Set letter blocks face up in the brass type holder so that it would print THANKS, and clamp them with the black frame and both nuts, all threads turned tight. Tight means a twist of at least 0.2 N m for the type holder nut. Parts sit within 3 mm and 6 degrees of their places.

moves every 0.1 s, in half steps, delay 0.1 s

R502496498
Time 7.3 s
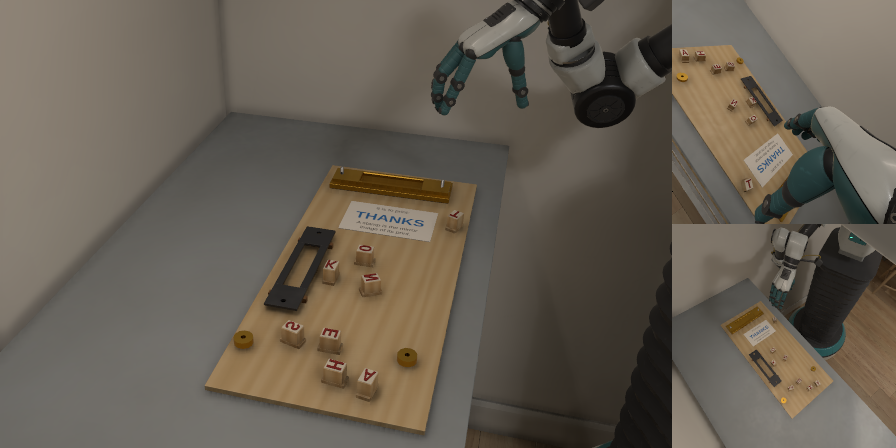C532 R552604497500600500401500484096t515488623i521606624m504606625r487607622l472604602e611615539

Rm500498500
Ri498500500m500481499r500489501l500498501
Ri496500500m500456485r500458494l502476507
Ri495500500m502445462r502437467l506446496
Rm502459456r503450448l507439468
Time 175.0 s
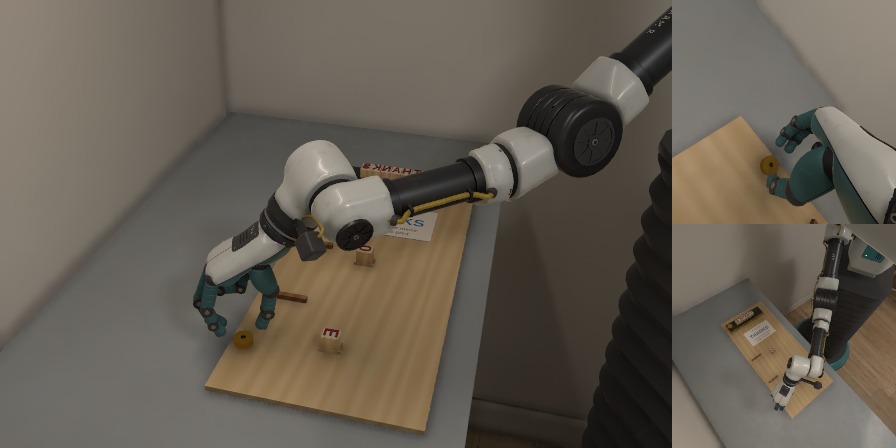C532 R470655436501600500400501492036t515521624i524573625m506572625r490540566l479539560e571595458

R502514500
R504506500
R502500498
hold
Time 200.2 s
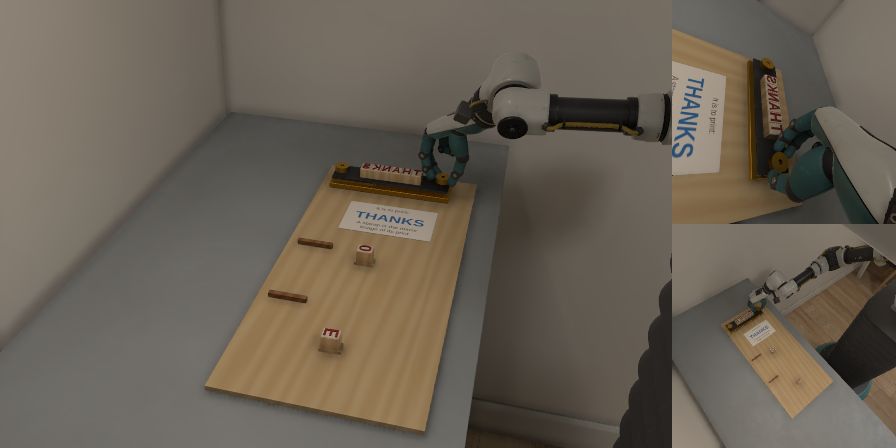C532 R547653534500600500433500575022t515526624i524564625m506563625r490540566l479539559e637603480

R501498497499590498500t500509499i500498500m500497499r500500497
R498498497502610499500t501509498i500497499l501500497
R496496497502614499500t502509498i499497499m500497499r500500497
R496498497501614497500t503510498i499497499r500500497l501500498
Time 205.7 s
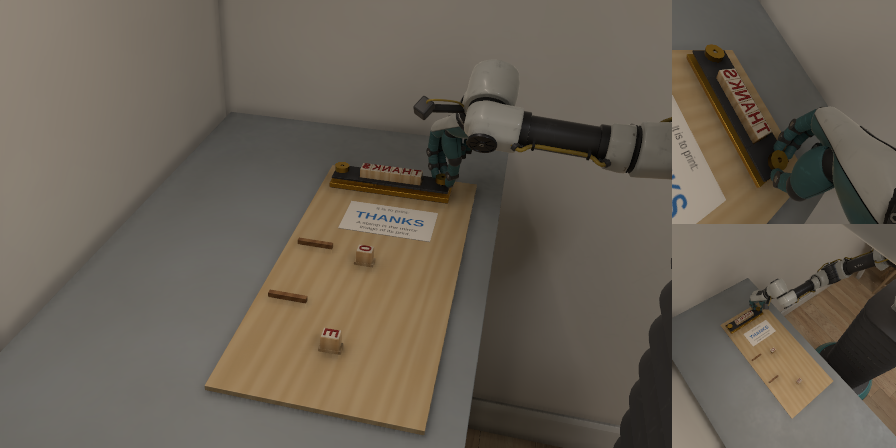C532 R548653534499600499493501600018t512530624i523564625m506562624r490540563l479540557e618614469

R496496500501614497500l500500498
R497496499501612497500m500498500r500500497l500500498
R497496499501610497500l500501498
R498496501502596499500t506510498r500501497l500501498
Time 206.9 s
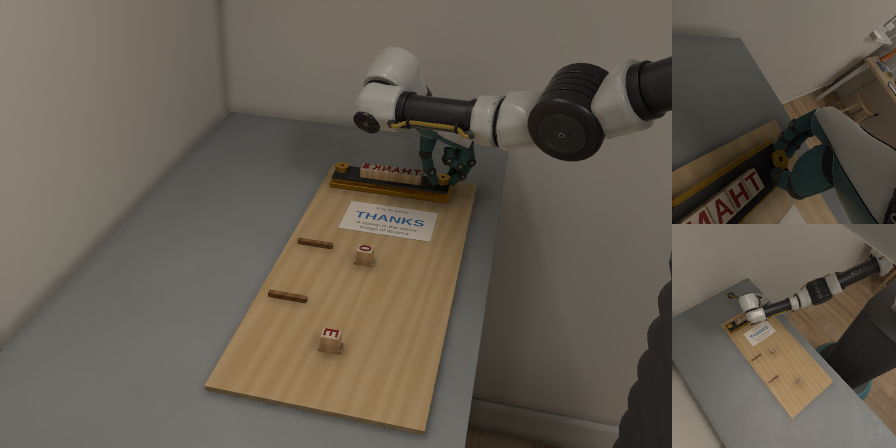C532 R547653534500600500597500524017t513531624i524564625m506563624r490542556l478542551e576594468

hold
hold
hold
R502496503501492502500t504506499m500498499
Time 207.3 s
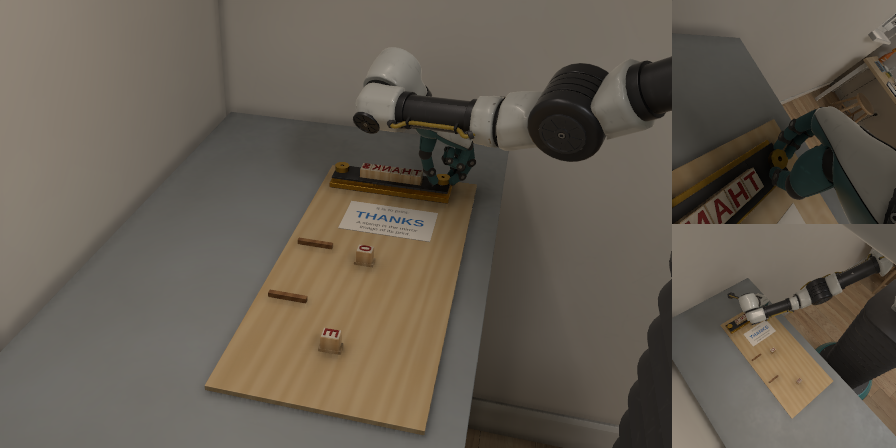C532 R547653534501600499597500524017t515531624i524565625m506562624r490542556l478542551e576594468

R502496503501480502500t501502500i500498500m500499500
R500496504501456502500t500499500i500501500m500501500
R502496503501434502500t500497500i500503500m500503500
R502498503501416502500i500503500m500503500
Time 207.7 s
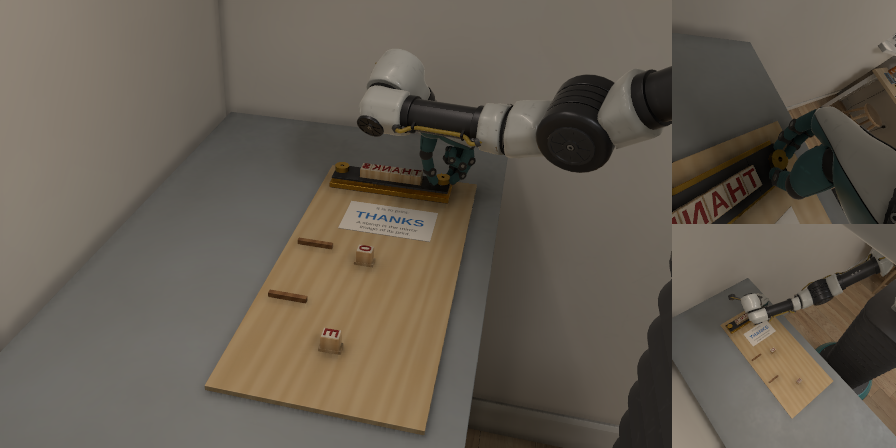C532 R547653534500600500590500543020t514530624i524566626m506564625r490542556l478542551e584603466

R503496501501406502500i500502500
R503496496500402500500t500499500i500500499
R503496496500400500500i500499500
R503496496500398500500
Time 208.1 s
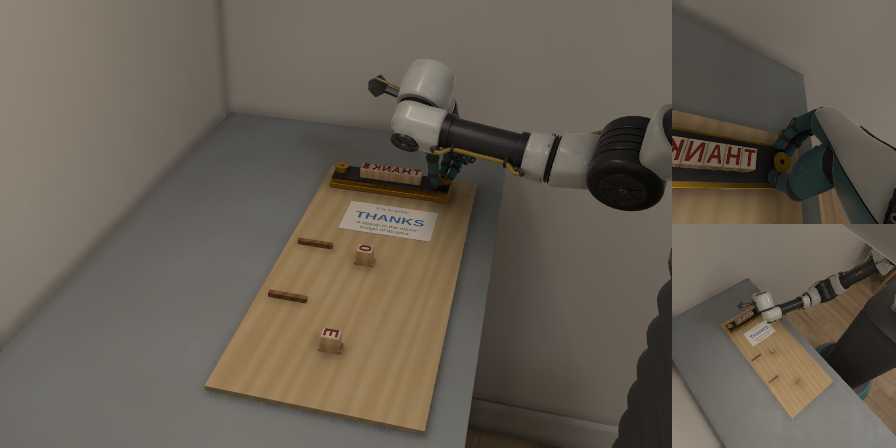C532 R547653535500600500547500588025t515527624i524568625m506566625r490542556l478542551e604613466

R502496499500398500500t500500499
R501498497501398502500
R501498497499398503500
R501496497498398501500
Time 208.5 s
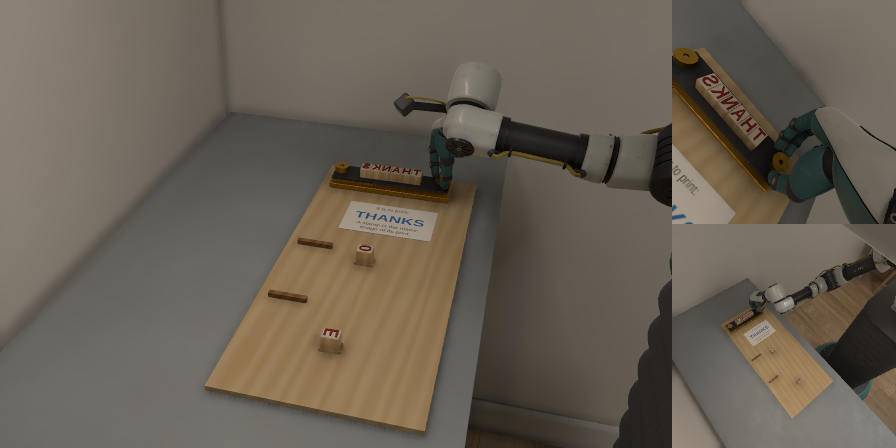C532 R547653535501600500479500598026t515526624i524567625m506566625r490542556l478542551e627611473

R502496499498400501500
R501496497499420503500t500500501m500501500r500499502l500499502
R499494498499458503500t500499501i500501500r500499504l501498503
Rm500502501r500497505l501498505
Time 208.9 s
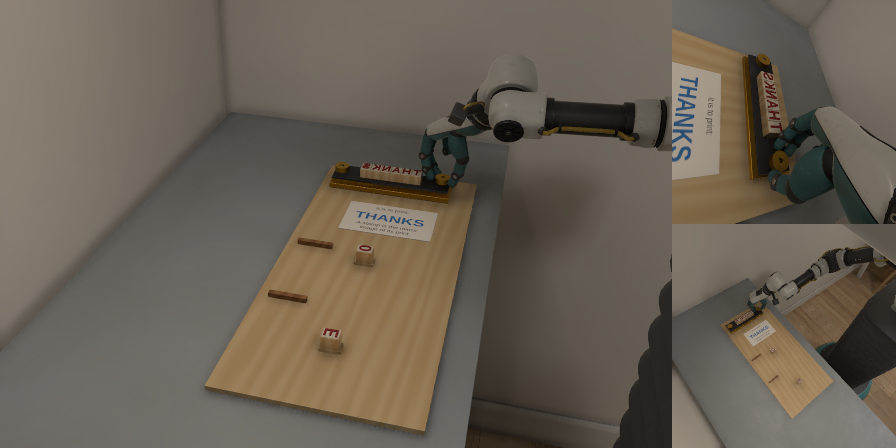C532 R548653534501600500430500571025t515527624i524567625m506566625r490542556l478542551e638601481

Rr500499506l500499503
hold
R502498499t500505500i500495500m500495500r500500505l500499504
R502498499500506500500r500500503
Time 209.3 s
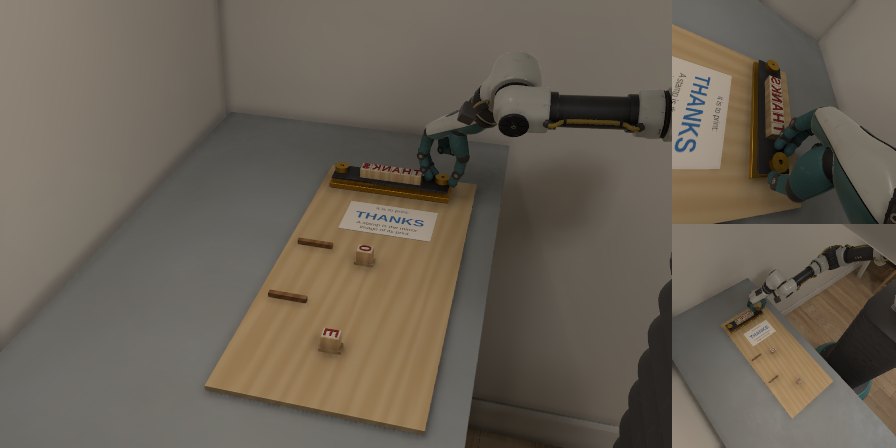C532 R547653534500600500426500567027t515526624i524568625m506568626r490540564l478540556e639600483

R502498499500514500500t500501500i500499500m500499500
R499498498500526500500t500504498i500500499m500500499r500500499l501501500
R499498498500540500500t500508498i499499499m500499499r500500497l501501498
R499498498500568500500t500506498l501500497
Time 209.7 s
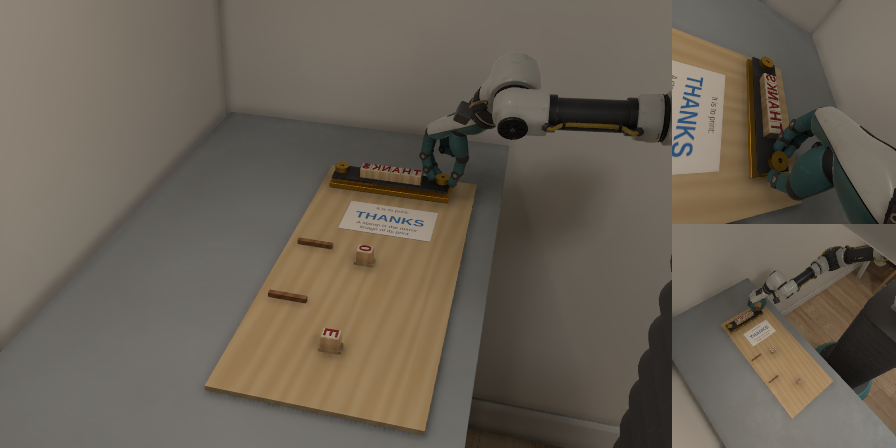C532 R548653535500600499435500576021t515528624i524565625m506565625r490540565l479539559e636603480

R499498498502594499500t501507499m500498499r500500497l500500497
R497496499502610499500t502507498i500498499r500500497
R495496498502614499500t503508498i500497499m500498499r500500497l500500498
R495496498502614499500t504509497r500500497l501501498
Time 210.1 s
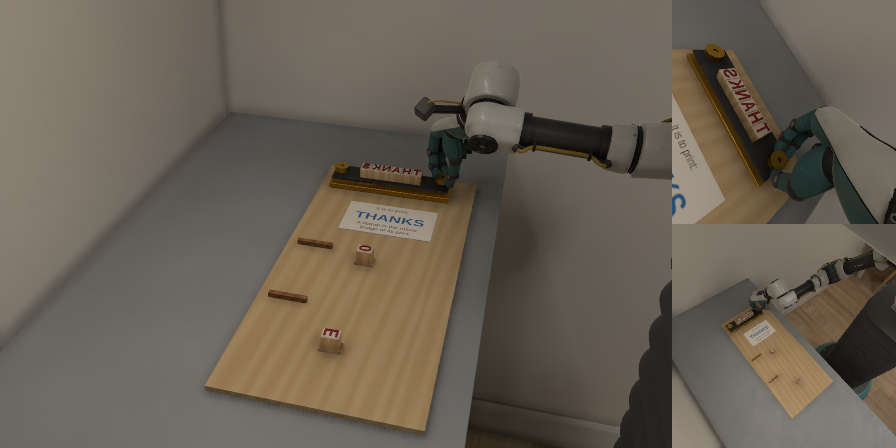C532 R548653535499600499493501600019t513530624i523564624m506563624r490540562l479539556e618614469

R495496498502616499500t505510498r500500497l501501498
R496496500501614497500t505510498i500497500m500498500l500501498
R496496500499610498500r500501498l500500498
R498494501500598500500t506510498l500501498
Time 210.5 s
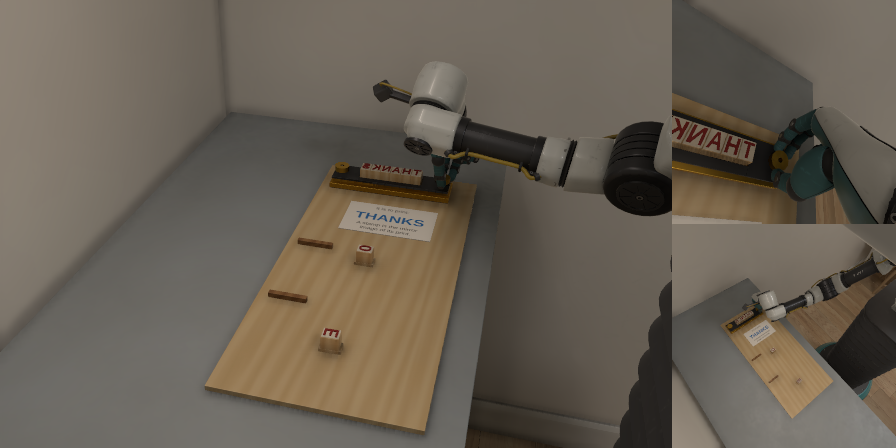C532 R548654534500600499565501576017t512530624i523563625m506562624r490540559l479540553e592609465

R498496501502582499500m500498499r500501498
R498496501502572499500t507509498i499496499r499501499l500501499
R498496501500550500500r499501499
R501494502500524500500m500497499r499502499
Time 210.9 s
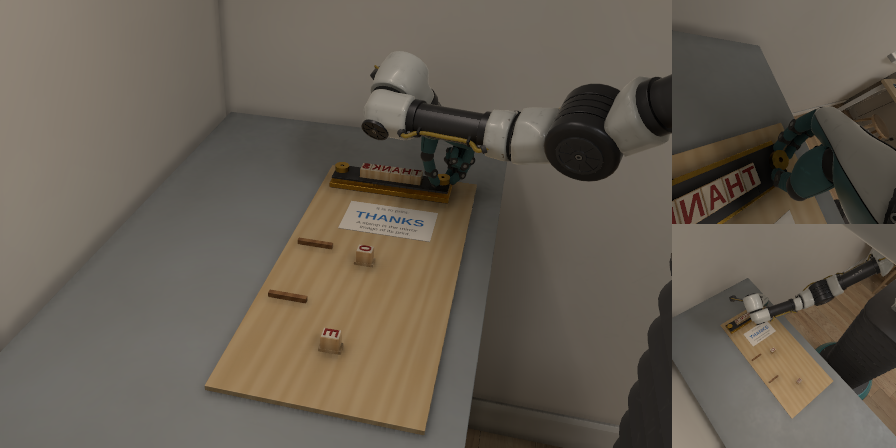C532 R548653534500600500595500530017t512531624i523564625m506563624r490541557l479541551e577596467

hold
R501496502
hold
hold
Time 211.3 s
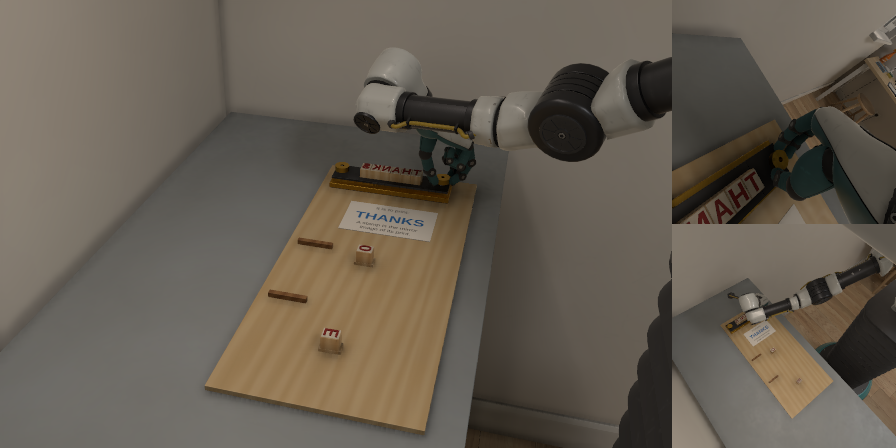C532 R548653534500600499597500525017t513531624i523564625m506562624r490543556l478542551e576594468

R501496497500500500500t507509498
hold
hold
hold
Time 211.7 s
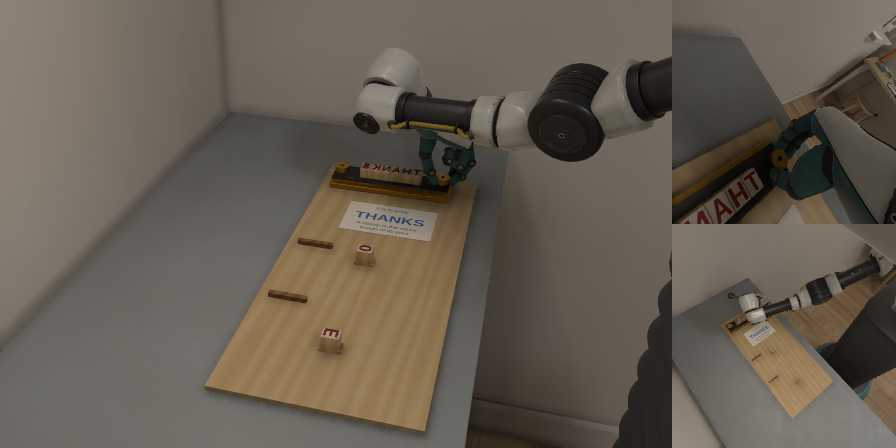C532 R547653534501600499597499524017t515531624i523565625m506562624r490543556l478542551e576594468

R502496503501492502500t504506499i499495499m500498499
R501496506501480502500t501502500i500498500m500499500
R501496506501456502500t500499500i500501500m500501500
R502496503501434502500t500497500i500503500m500504500
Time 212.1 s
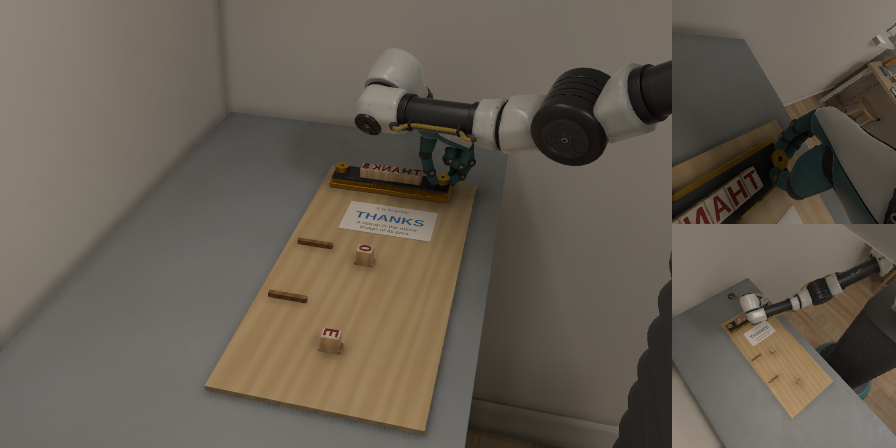C532 R548653534501600499595500530018t515531624i523565626m506562624r490543556l478542551e577596467

R503496501501416502500
R502496499501408502500
R503496496500402500500
R503496496500398500500
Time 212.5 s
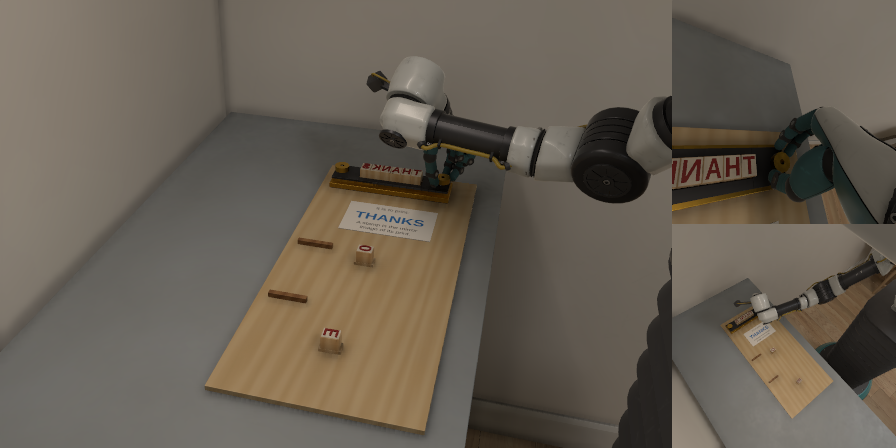C532 R547653535500600500561500579025t515527624i523568626m506566624r490543556l478542551e599612465

R503496496501398502500t500501499
R501496497501400502500
R501496497500398500500
R501496497498400501500
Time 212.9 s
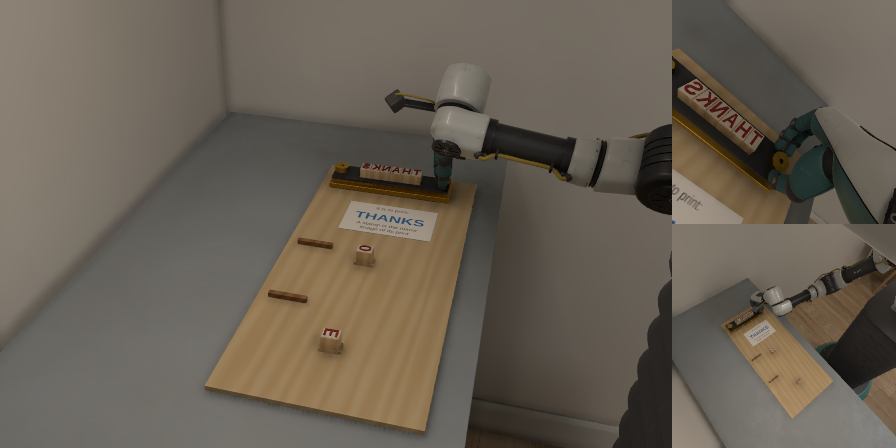C532 R548653535500600500497500600025t515527624i523568626m506566624r490543556l478542551e621613470

R501498497498398501500t499501500
R499496498499398503500
R499496498499420503500t499500500r500499501l500499501
R500494500499456503500t500499500
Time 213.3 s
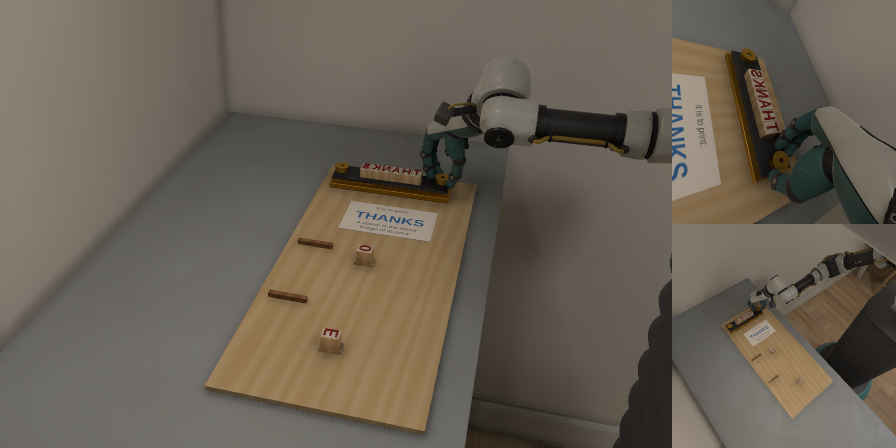C532 R548653534501600500434500575025t515527624i523568626m506566624r490543556l478542551e638602481

hold
hold
hold
R501498497500506500500t500503501i501495500m500497501r500499509l501498508
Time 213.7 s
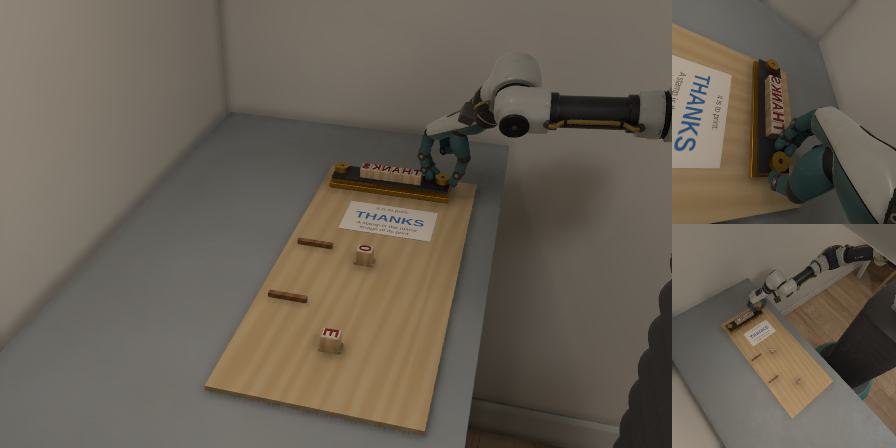C532 R548653534500600500426500567026t515526624i523568626m506566624r490542557l478541552e639600483

R501498497500514500500
R499496498500526500500t500504501i500495500m500497501
R499496498500540500500t501502500i500499500m500501500
R499498498500568500500t501506498i499498499m500498499r500500499l500501499
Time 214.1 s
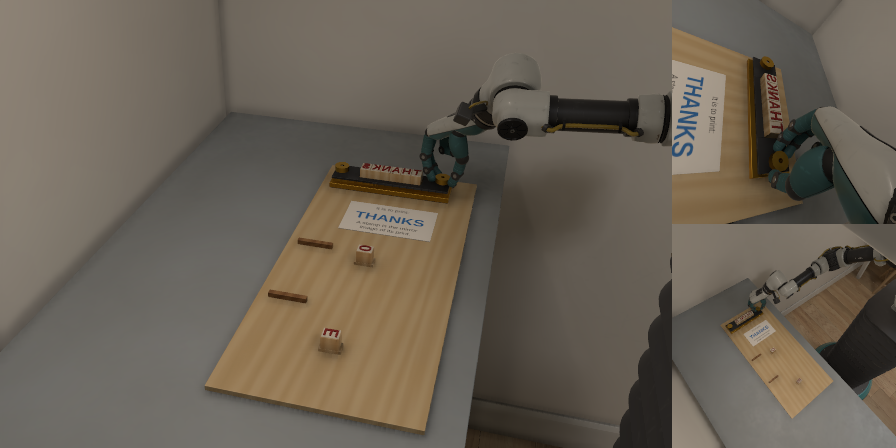C532 R548653535500600500434500576021t514528625i524563626m506564626r490541566l479539560e636603480

R499498498500596500500t502510497i499497499m500496498r500500497l501500497
R499498498500610500500i499496498l501500497
R499498498501612497500r500500497l501501497
R497496499501612497500t502511497i499494498m500496499r500500497l501501497
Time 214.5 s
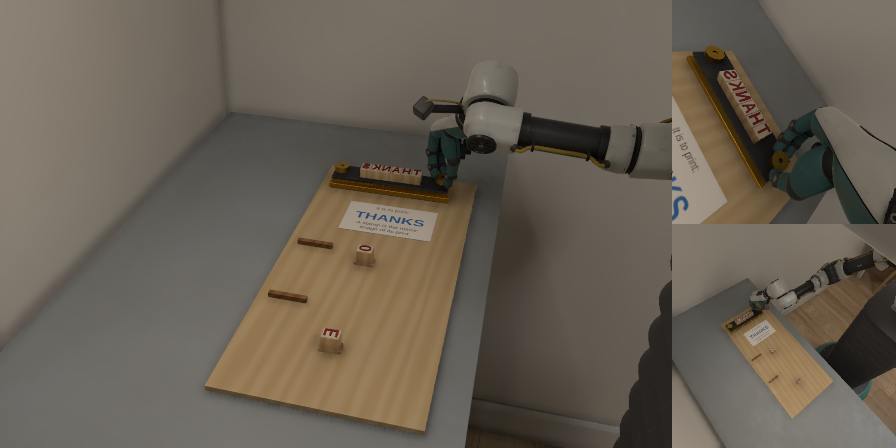C532 R548653534499600499493501600019t514529624i524563625m506563625r490541563l479539557e618614469

R497496499501616497500
R499496498502616499500r500500497l500500498
R499496498501612497500
R499496498501596497500r500501497l500500498
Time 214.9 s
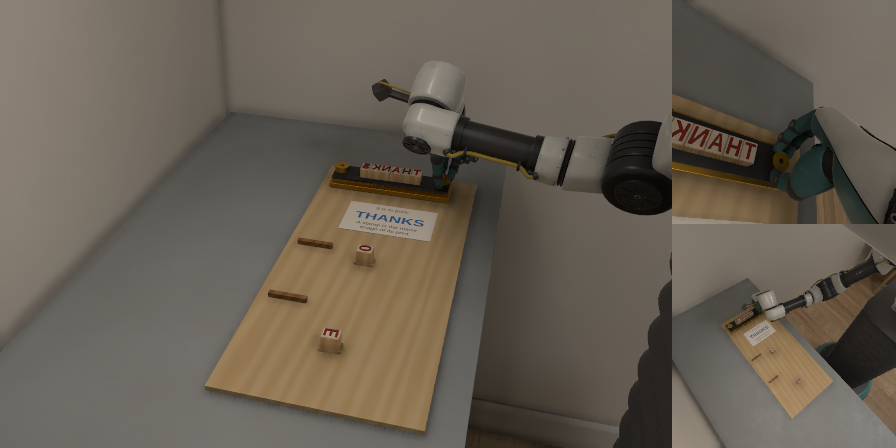C532 R548654534499600500566501576018t513530624i523562625m506563625r490541560l479540554e592609465

R499496498500580500500
R499496498500570500500
R501496497500552500500t504510498m500495498r500501498l500501499
hold
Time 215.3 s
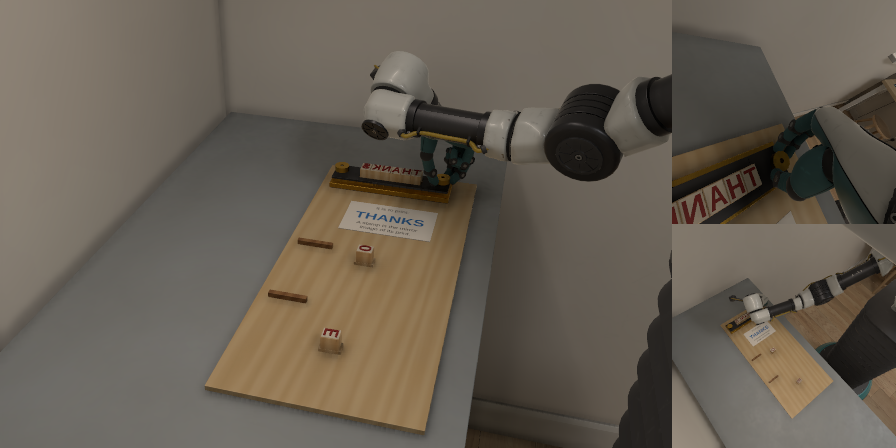C532 R547653534500600500595500530018t513530624i524563625m506564625r490541557l479540552e577595467

hold
hold
R502496499499492503500t503506498i499496499m500496498r500501500l500501500
R502496499501480502500t500502500i500499500m500499500r500501500l500501500
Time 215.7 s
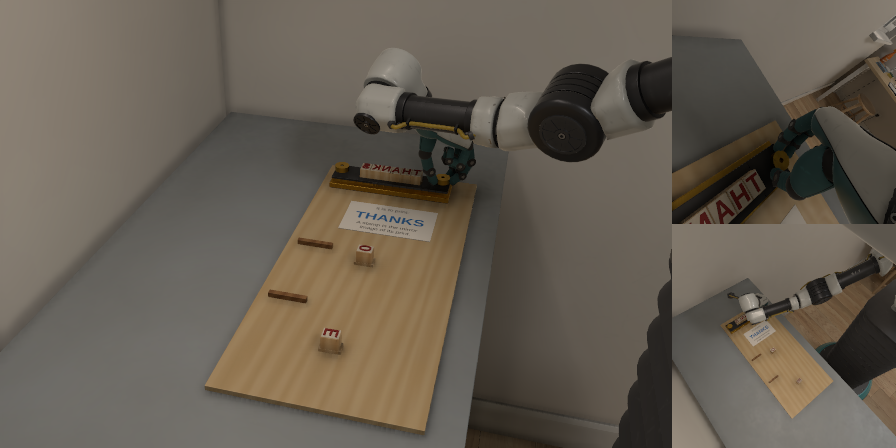C532 R547653534500600500597500525018t514530624i524563625m506564625r490542556l478541551e576595468

R500496500500458500500t500498500i500501500m500502500r500499500l500499500
R500496500500434500500t499497500i500504500m500504500r500499500l500499500
R502498499500418500500t500497500
R503496498500408500500i500502500
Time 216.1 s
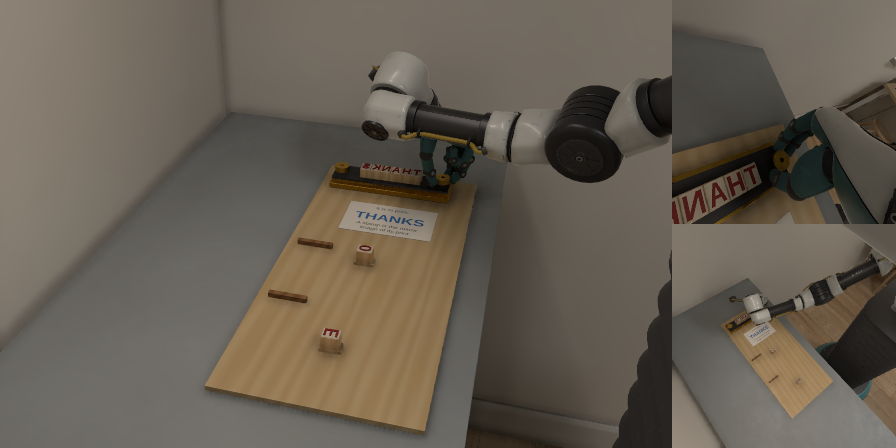C532 R547653535500600500583500555023t513528624i524566625m506567625r490542556l478541551e588607465

R503496496500402500500r500499502l501500502
R503496496501400502500l501499502
R503496496501400502500t501499500r500498503l501498503
R501496497498400501500i500501500r500500505l501498503
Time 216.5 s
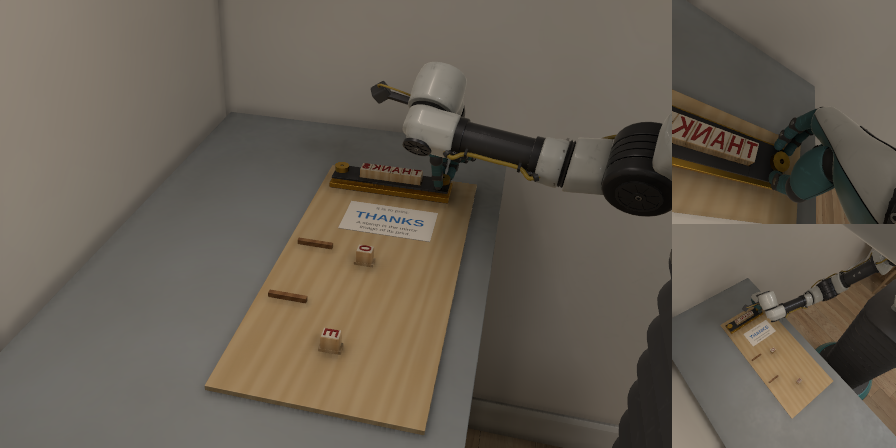C532 R548653535500600500531500595026t514526624i524567625m506568625r490541558l479540553e610614466

R501496497498398501500t501499500r500500504l500500505
R500496500498398501500
R502498499499400503500r500500502
R499496498499402503500m500501500r500500502l500500502
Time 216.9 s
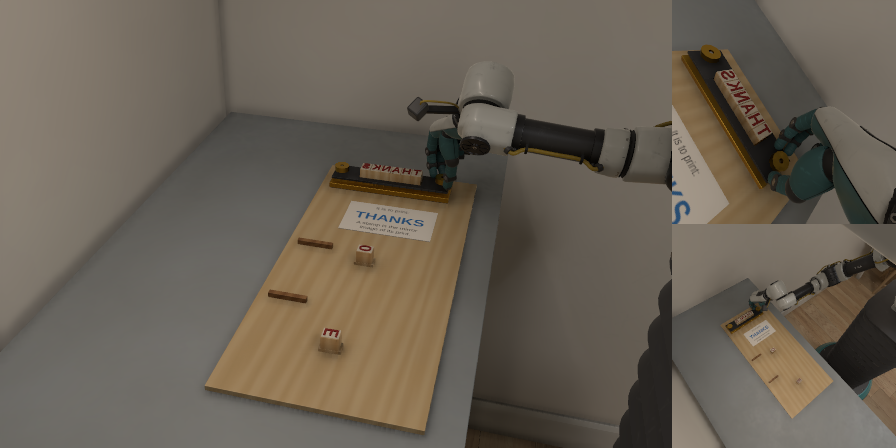C532 R548653535501600500462500593027t515525624i524568625m506568625r490540563l478539558e631608476

R501496497499420503500
R500494500499458503500r500500502
hold
hold
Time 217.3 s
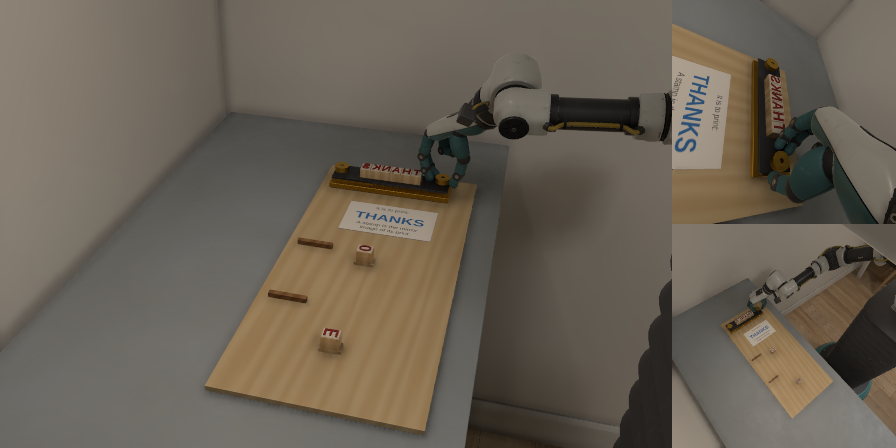C532 R548653534500600500425500567028t515525624i524568625m506569625r490540565l478539560e639600483

hold
R500498500500508500500t500505500i500496500m500496500
R500498500500514500500
R499498498500526500500i500496500m500496500
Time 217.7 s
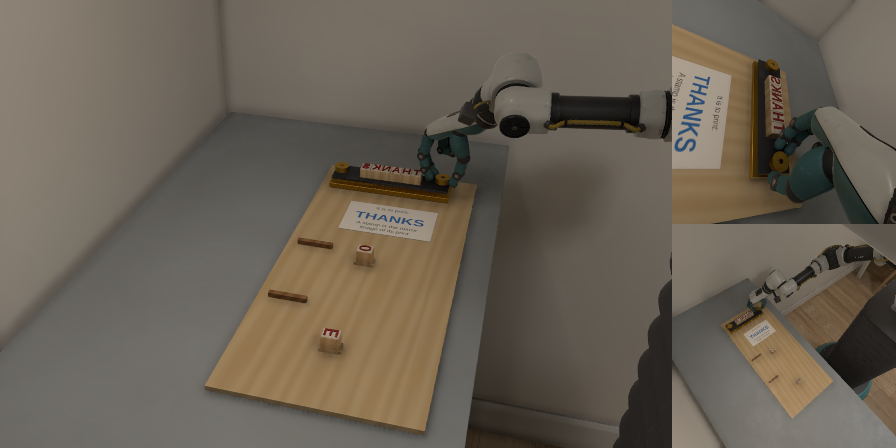C532 R548653535500600500428500569024t515527624i524566625m506567625r490540566l478539560e638601482

R499496498500540500500t501502499i500501500m500501500
R499498498500568500500t501506498i500499499m500499499r500500499l501500499
R497498499499594498500t502510497i499497499m500497499r500500497l501500497
R496498497501610497500t502511497i499496499
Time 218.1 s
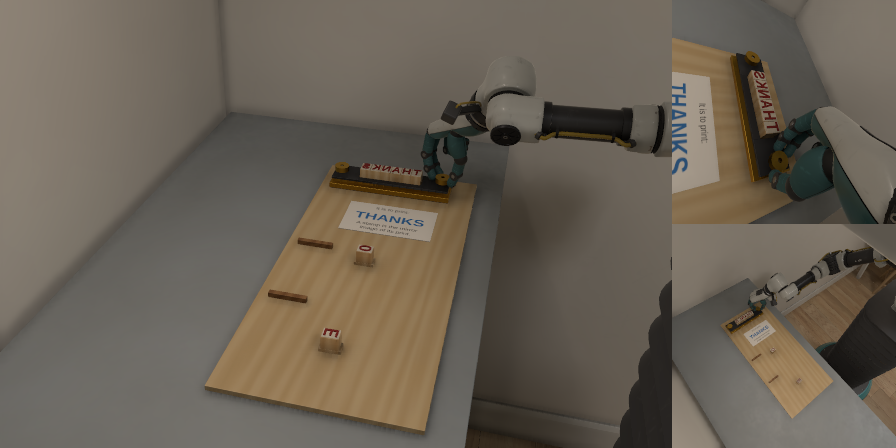C532 R548654535499600499456500590021t514529624i524565625m506565624r490540565l479539559e629609475

R496496497502614499500i499496499r500500497l501500497
R496496497502614499500t503511498m500498499r500500497l501500497
R497496499501614497500
R497496499501614497500r499500497l500500498
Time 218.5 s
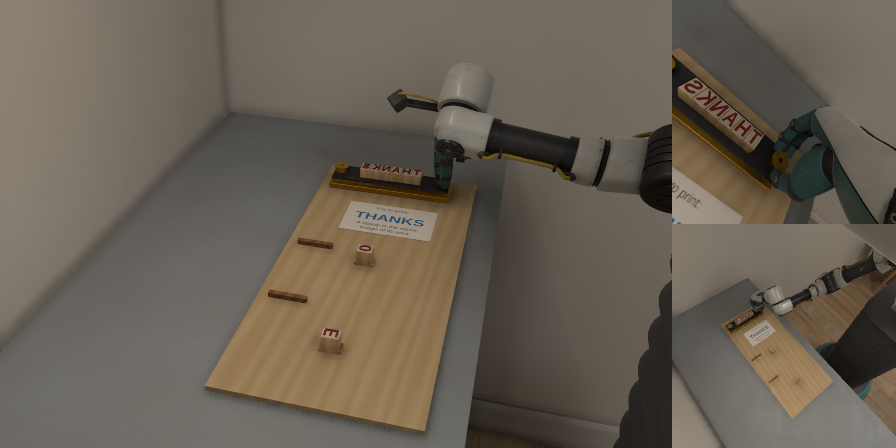C532 R548654534499600499532501595019t513530624i523564625m506563624r491540561l480539555e605613466

R497496499501612497500r499500497l500500498
R499496498502598499500t505510497
R499496498502580499500i500496499r500501498l500501498
R500496500500570500500
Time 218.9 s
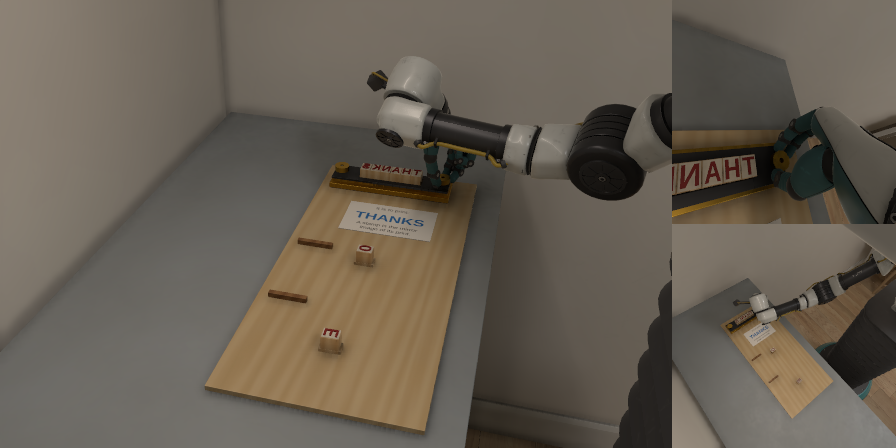C532 R548654534500600500582500557018t512531624i523564625m506564624r490540558l479539553e587606465

R500494500500552500500
R502494499500528500500t506509498i499495499m499496499r500501499l500501499
hold
hold
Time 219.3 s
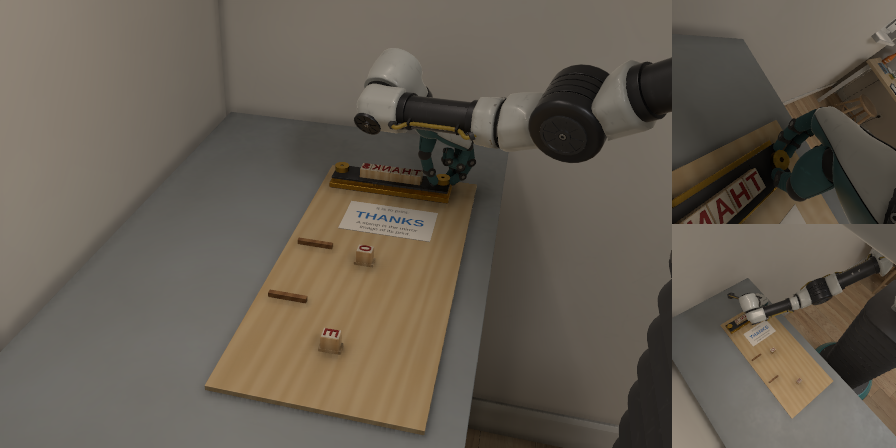C532 R547654534500600500597500524018t513531623i524564625m506564624r490541557l478541551e576594468

Rr500501500l500501500
R500496500501492502500t502504499i499497499m500498499
R500496500501480502500t499500500i500501500m500501500r500499500l500499500
R502496499500458500500t500498500i500503500m500503500r500499500l500499500
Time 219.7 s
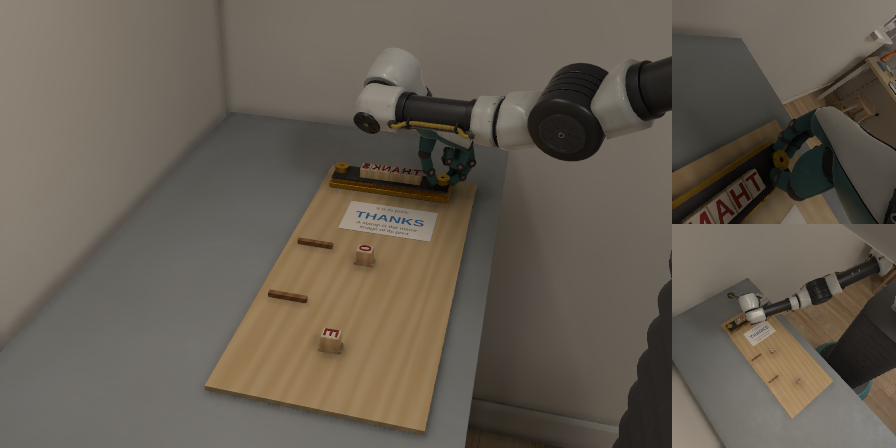C532 R547654534500600500596500527019t514531624i524565625m505564624r490542557l478542551e578596467

R502496499500436500500t500498500
R502496499500420500500
R503496498500410500500t500499500
R503496498501402502500
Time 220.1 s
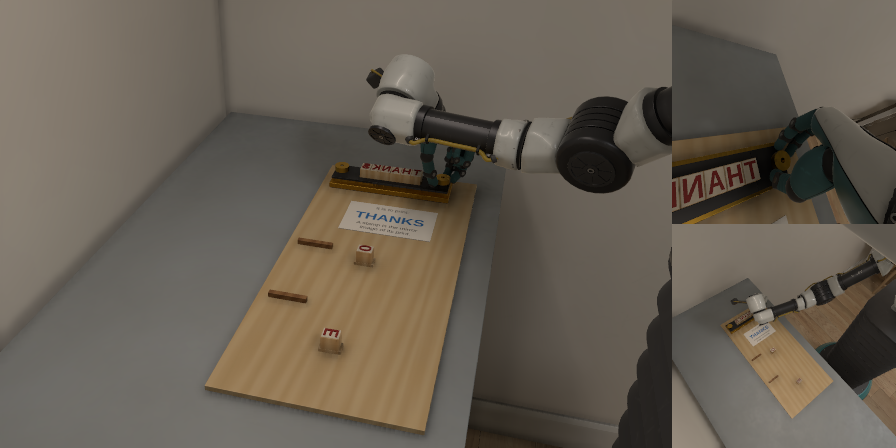C532 R547654535500600500580500560023t514528624i524567625m505566624r490541557l478541551e588606465

R503496496501400502500
R501496497501400502500
R501496497500398500500
R501496497500398500500
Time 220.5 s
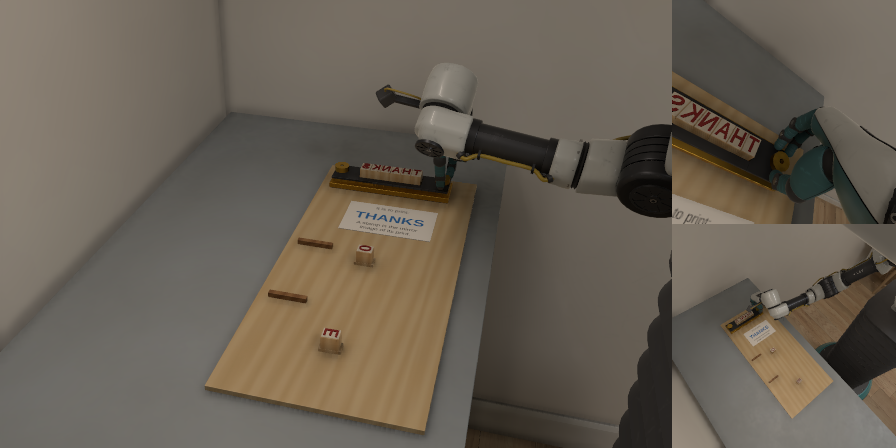C532 R547654535500600500516500599025t514527624i524567625m505566624r490541557l478541551e615614468

R502496499498398501500
R501498497498400501500
R499496498499400503500
R499496498499416503500
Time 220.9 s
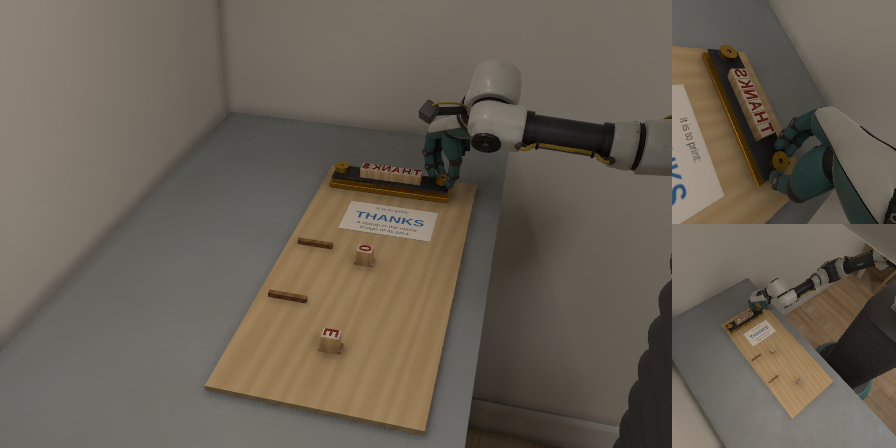C532 R548654534501600500456501590025t514527624i524567625m505566624r490541557l478541551e631608476

R500494500499454503500
hold
Rr500500502l501500501
Rt500499500
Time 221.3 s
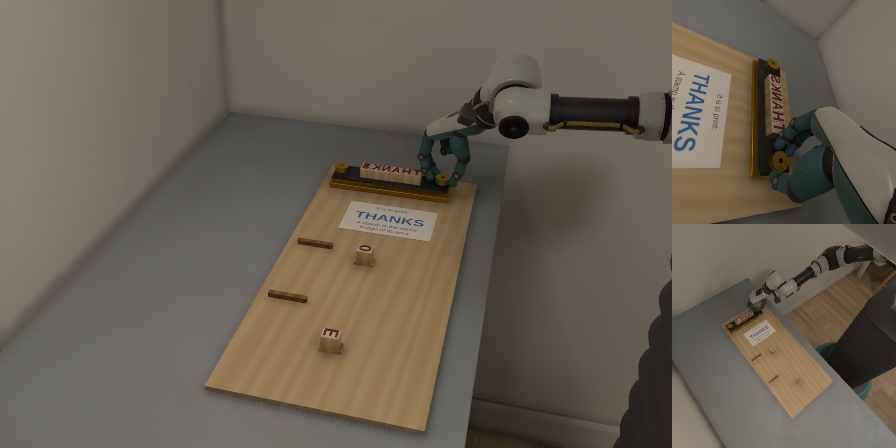C532 R548653534500600500426500567025t513527624i524567625m505566624r490541557l478541551e639600482

Rt502498501i500497501m501497501r500499509l501498508
R499498498500504500500
R499496498500512500500i500496500m501497500
R499496498498524501500t501506499
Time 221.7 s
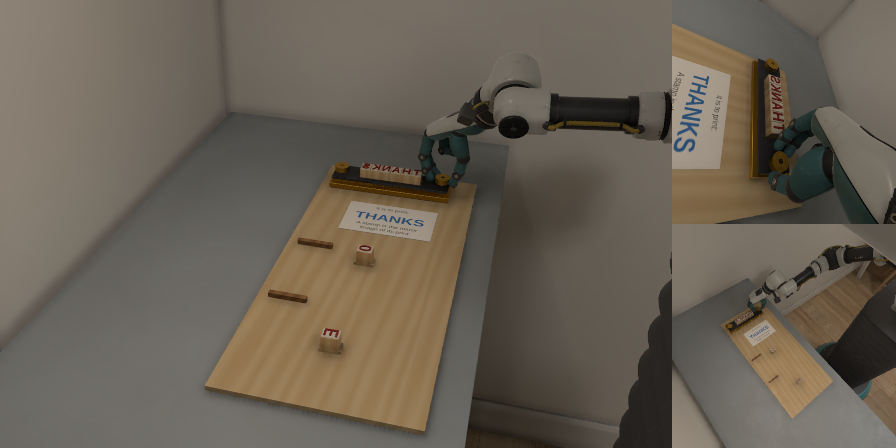C532 R548654535500600500427500569024t515525625i524565626m506564625r491540565l479539559e638601482

R499496498500538500500t500505500m500499500
R499498498500566500500t500504499i500498499
R499498498500594500500t500507498i499496499m500497499r500501498l500501498
R499498498500610500500t502511497i499494499m499494498r500500497l501500497
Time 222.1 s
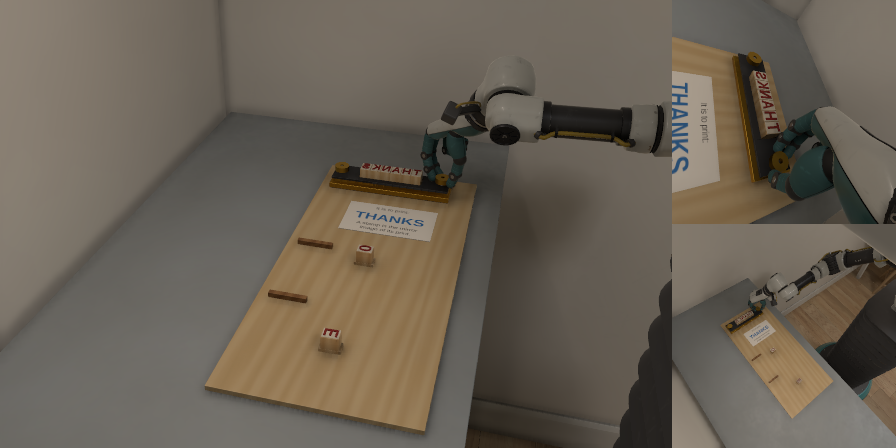C532 R548653535499600499455500589020t515528624i524563625m507564625r490540566l479539559e630609475

R499498498501612497500l501500497
R499496498501614497500t502511498r500500497l501500497
R498496497501614497500t502511497m500495498r500500497
R498498497501614497500l500500498
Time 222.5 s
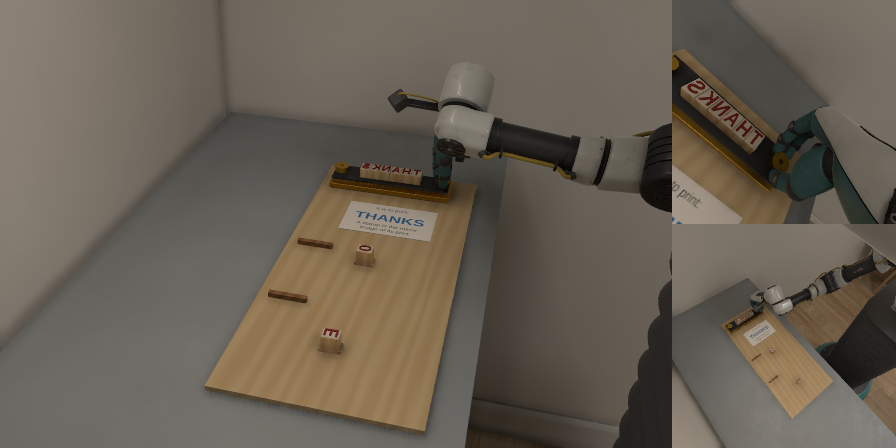C532 R548653535499600499530501595018t514528624i524561625m506562625r491540562l479539556e605613466

R498498497501612497500r499500497l500500498
R500496496501598497500
R500496496500582500500m500494498r500501497l500501498
R499496498500572500500
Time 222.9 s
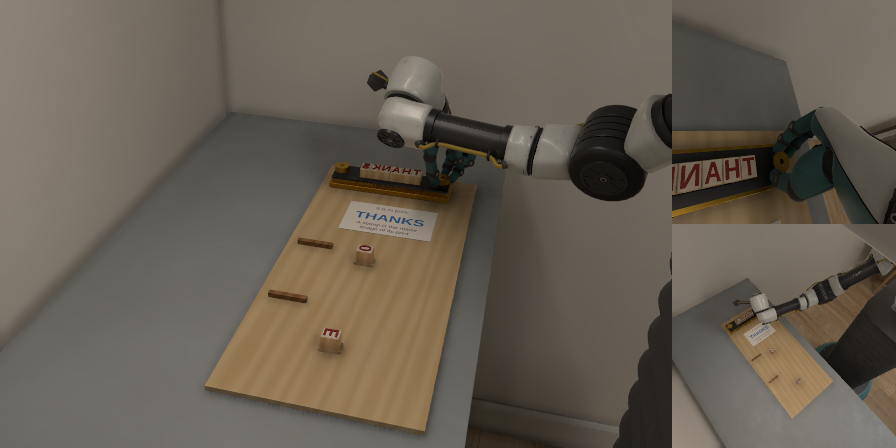C532 R548654535500600500585500553018t514529624i524561625m506563625r490540559l479539553e584603466

R501496497500554500500
Rt504510498i499495498m500493497r499501499l500501499
hold
hold
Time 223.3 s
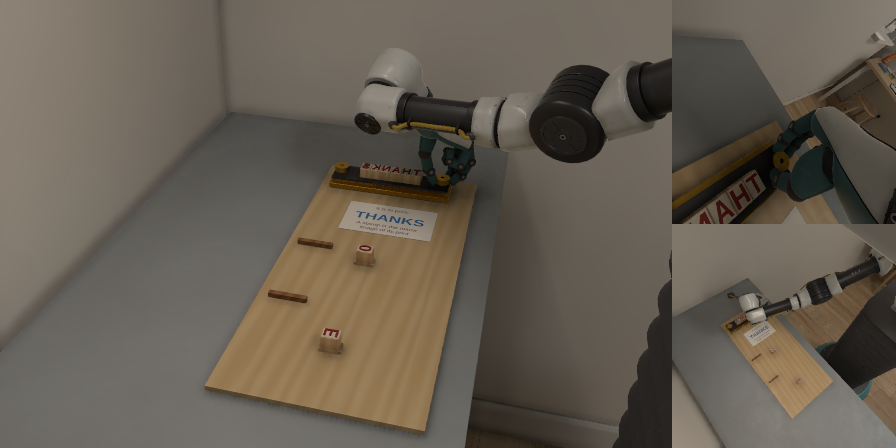C532 R548654535500600500597500525018t514530624i524562625m506563625r490541557l479541552e576595468

R499496498500492500500t502507498i499496499m500495498
R499496498500482500500t500502500i500499500m500499500
R499496498499458503500t500499500i500501500m500501500
R501498497499436503500t500496500i500503500m500503500
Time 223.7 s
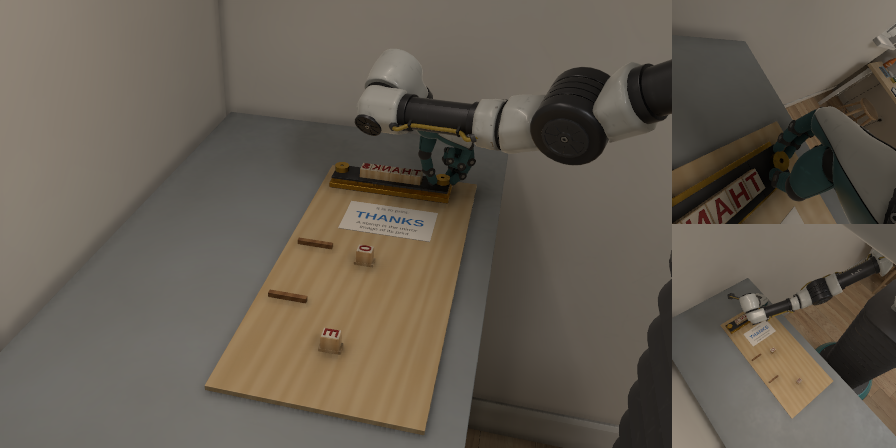C532 R547653535501600500595499533019t515529624i524563626m506564626r490541557l478541551e580599467

R501498497500420500500i500503500m500503500
R501496497500412500500
R502496499500404500500
R503496498501400502500i500502500m500501500r500499502l500499501
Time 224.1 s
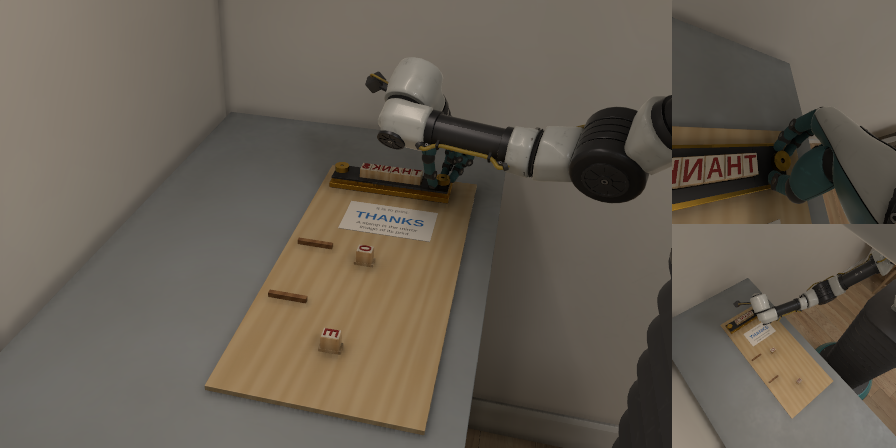C532 R547654535500600500563500578026t515526624i524566626m506567626r490541557l478541551e598612465

R503496498501398502500l500500503
R503496496501400502500r500499506l500499503
R501496497500400500500r500500504l501499506
R501496497498398501500
